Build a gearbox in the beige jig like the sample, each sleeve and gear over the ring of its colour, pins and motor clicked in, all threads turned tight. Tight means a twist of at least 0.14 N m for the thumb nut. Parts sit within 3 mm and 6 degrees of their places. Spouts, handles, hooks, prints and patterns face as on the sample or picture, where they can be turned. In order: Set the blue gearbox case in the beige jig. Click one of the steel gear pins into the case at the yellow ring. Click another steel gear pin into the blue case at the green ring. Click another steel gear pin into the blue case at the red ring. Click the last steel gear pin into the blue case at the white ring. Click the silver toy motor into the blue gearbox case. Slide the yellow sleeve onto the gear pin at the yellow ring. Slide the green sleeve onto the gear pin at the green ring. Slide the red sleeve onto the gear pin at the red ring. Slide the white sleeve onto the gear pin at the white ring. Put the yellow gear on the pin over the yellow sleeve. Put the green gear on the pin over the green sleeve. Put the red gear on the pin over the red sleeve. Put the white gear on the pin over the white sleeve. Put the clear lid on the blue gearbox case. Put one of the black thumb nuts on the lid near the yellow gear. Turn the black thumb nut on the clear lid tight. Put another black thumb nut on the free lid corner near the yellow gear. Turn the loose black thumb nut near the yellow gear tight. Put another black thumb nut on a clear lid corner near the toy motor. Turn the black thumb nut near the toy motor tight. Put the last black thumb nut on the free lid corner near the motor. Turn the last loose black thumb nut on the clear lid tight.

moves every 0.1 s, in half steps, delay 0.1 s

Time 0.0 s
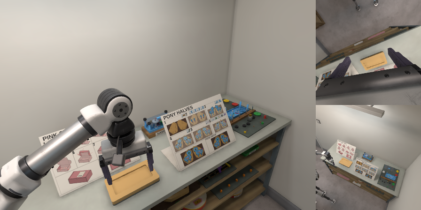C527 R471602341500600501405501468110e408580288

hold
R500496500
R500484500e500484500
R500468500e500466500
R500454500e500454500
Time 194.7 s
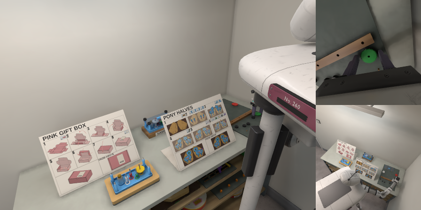C527 R665678524499600499595501531044e678612435

R500500500500500500460
R500500500500500500490
R500498500500500500490
R500486500500500500490
R500472500
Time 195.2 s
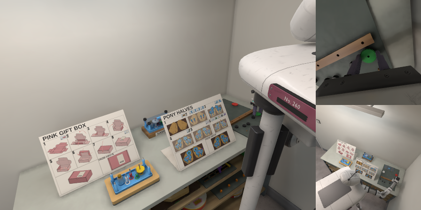C527 R665677524499600499595501531042e678611435

R500466500
R500470500
R500482500
R500492500
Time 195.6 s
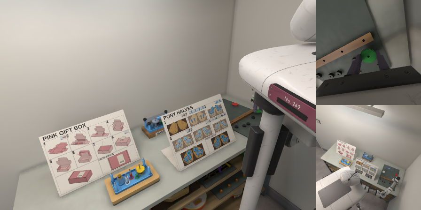C527 R665671524499600499595501531042e679608435

hold
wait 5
R502502499
hold
hold
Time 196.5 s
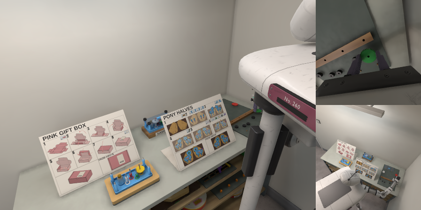C527 R665671524499600499595501531042e679608435

hold
R478490505500496500500
R454478509500490500500
R423466513500484500500
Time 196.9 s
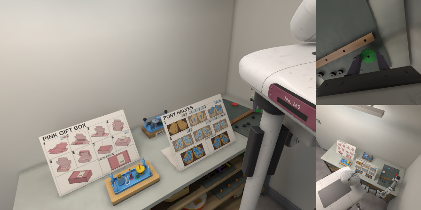C527 R661669525499600499594501534042e678607436

R404460515500482500500
R394458513500480500500
R392458507500480500500
R390462503501480502500
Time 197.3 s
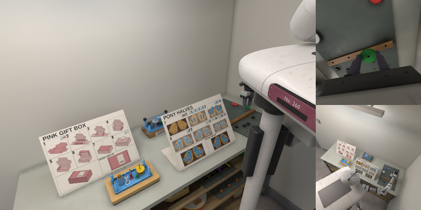C527 R640661527499600499588501547042e672603443

R391464499501480502500
R391466494500478500500e466490532
R397470492500480500500
R432482494500488500500
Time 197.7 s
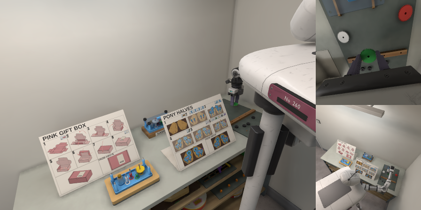C527 R618653527499600500580501560042e665600450

hold
hold
R503500501
hold
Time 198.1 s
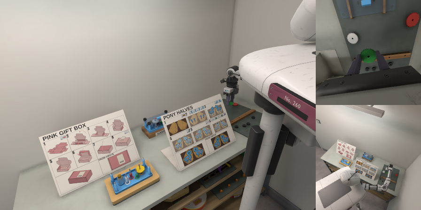C527 R615653526499600500579501561042e664600451

hold
R456488493500490500500
R411478486500482500500
R385472480500478500500
R388474478500480500500
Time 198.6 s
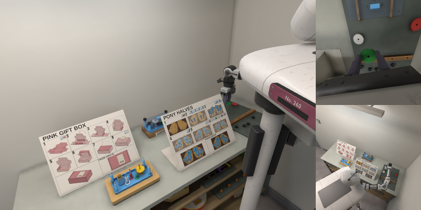C527 R603650524499600499574501567042e658597455

R389476476500480500500
R390478471500480500500
R391480468500480500500
R392482466498478501500
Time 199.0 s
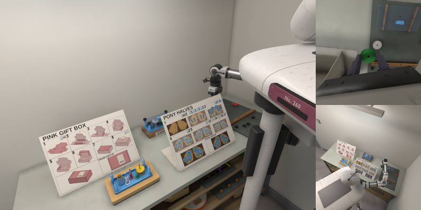C527 R580645519500600500563501577042e647594462

R391484464498478501500e437496527
R391484464501480502500e435496526
R392486461501480502500e431494523
R393486459500480500500e426492521
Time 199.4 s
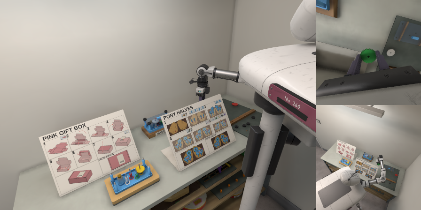C527 R557641512499600499551501586042e633593467

R395488458500478500500e424496520
R394488456500478500500
R395490453500480500500
R396492451500480500500
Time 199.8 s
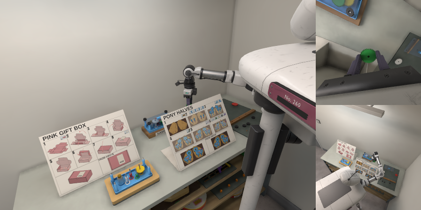C527 R535639502500600499537501593042e616591470

R397490448501480502500
R398492446501478502500
R399492443500478500500
R402492440500480500500
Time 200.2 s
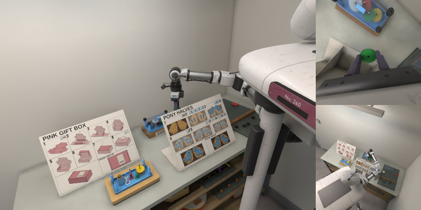C527 R514637492500600499522501597042e599590470

R404494434500480500500
R407496431501480502500
R410498427501478502500
R413498424500478500500
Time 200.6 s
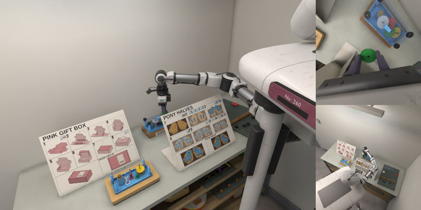C527 R494636478500600499508501600042e581589467

R420502419500480500500
R425504412500480500500
R435508408501480502500
R440510401500478500500e436512468
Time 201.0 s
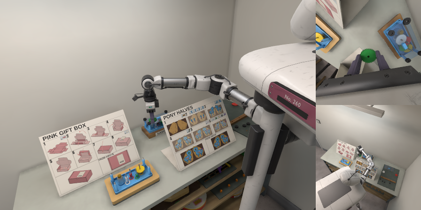C527 R478636461500600499493501600042e566588461

R450514398498478501500
R459516394498480501500
R469518392501480502500
R474520389500478500500
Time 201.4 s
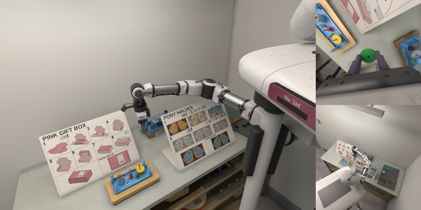C527 R468639439500600499478501598042e555591455

R477524390500478500500
R477528390500480500500
R478532392498480501500
R477536397498480501500
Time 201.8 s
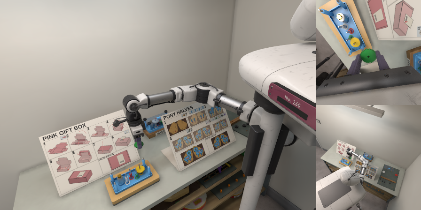C527 R463645416500600500463500593042e546593447

R482540418500482500500
R488540442500486500500
R494534470
R497526488500496500500
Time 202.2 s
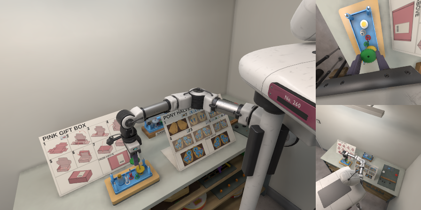C527 R459653400500600499453501588042e540597442

R499518498
R500516500
hold
R501506502
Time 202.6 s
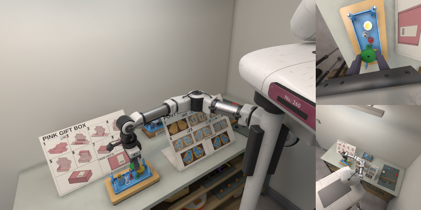C527 R459657400500600500452501588042e539598442

hold
R500502500
hold
hold
hold
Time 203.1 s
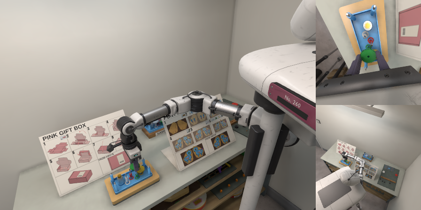C527 R459657400500600500452501588042e539598442

R501504502
R501508502499500498500
R501508502
R500508500
R500508500
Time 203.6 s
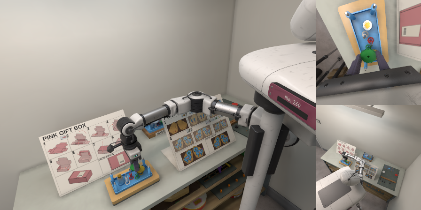C527 R459659400501600499452501588042e539599442

R500508500
hold
R500502500
hold
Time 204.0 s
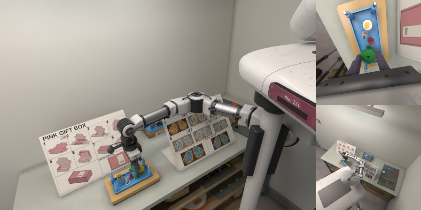C527 R459660400501600499452501588042e539600442

hold
R500516500
R500532500
R500540500
R500534500
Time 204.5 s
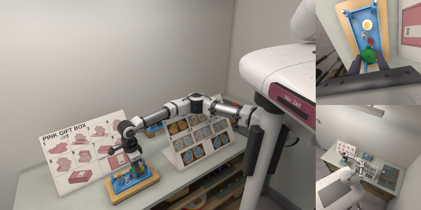C527 R459664400501600499452501588042e539602442

R500524500
R500514500
hold
hold
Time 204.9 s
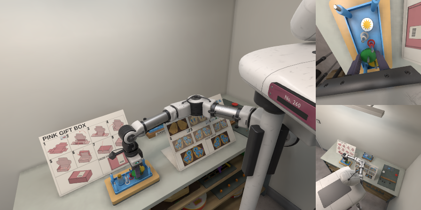C527 R459668400501600499452501588042e539604442

R500504500500500500511
hold
hold
hold
hold
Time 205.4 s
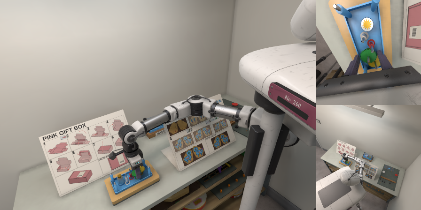C527 R459669400501600499452501588053e539604442

hold
R500486500
R500462500
R501434513500504500504
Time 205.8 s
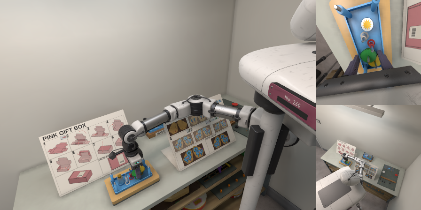C527 R459666400501600499452501588053e539603442

R506414534498512501500e516464517
R512418569499520503500e534468533
R518440603499524503500
R521462626499528503500
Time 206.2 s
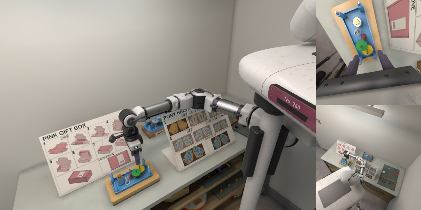C527 R462650413499600499463501593057e546596448

R523476634499530503500
R525482635500530504500
R529486633500530504500
R538490629500530504500
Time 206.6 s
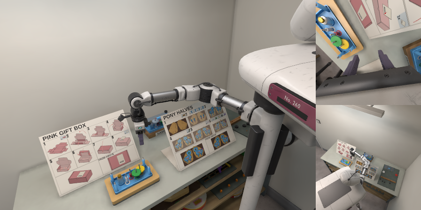C527 R467646441496600498484501599057e558594457

R550492627500530504500
R565496620500530504500
R577498613501530502500
R588502604501530502500
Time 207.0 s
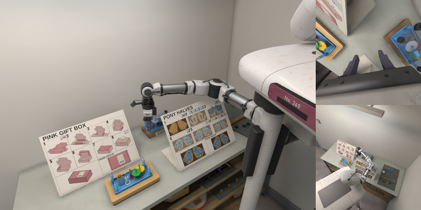C527 R480645466493600499505501600057e574594465

R597504595502528504500e603514532
R607506587500528504500e608516528
R612508578500530504500
R618510571502530504500
